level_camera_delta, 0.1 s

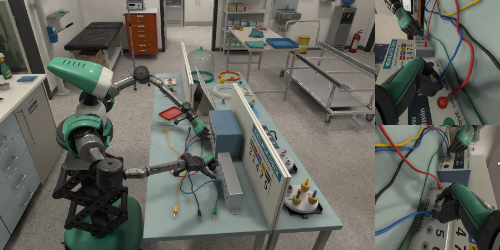R 137 886 952, 66 75 -6, 10 -1 100, 10, tips 15 29 124, 15 65 125, 6 44 75, -10 40 66, -21 39 59. L 120 900 1274, 66 75 5, -8 0 100, 2, tips 16 -34 124, 16 -57 125, 6 -45 63, -10 -41 57, -21 -41 52. Base. Camera 953, 0 53 85, 100 -1 0

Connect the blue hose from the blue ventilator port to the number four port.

R499502497500501501533t502467500i500500500m500500500r500500500l499500500 L502501497500500500498t505464482i507534480m500500500r500498499l500500500 B500500499
